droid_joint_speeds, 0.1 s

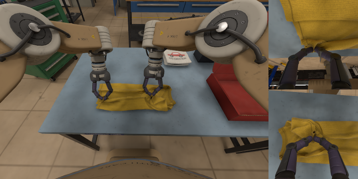R joints 109 -17 -144 49 -60 70 66, 409 -89 59, -38 1 -92, 1 100 1, 0, tips 0 -9 145, 0 7 144. L joints 107 -9 -145 53 -69 68 -127, 393 159 45, -47 0 -88, -1 -100 0, 0, tips 0 11 145, 0 -6 144. Torso joints 423. Base. Head 0 52. Camera 106 0 485, 61 0 -79, 0 -100 0

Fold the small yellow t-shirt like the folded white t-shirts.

[0.00, 0.00, 0.00, 0.00, 0.00, 0.00, 0.00, 0.80, 0.000, -0.060, 0.014, 0.000, 0.075, 0.020, 0.01, 0.02, 0.05, 0.01, 0.00, -0.07, 0.02, 0.80, 0.000, 0.054, 0.015, 0.000, -0.075, 0.015, 0.000, 0.000, 0.000, 0.00, 0.00, 0.00]
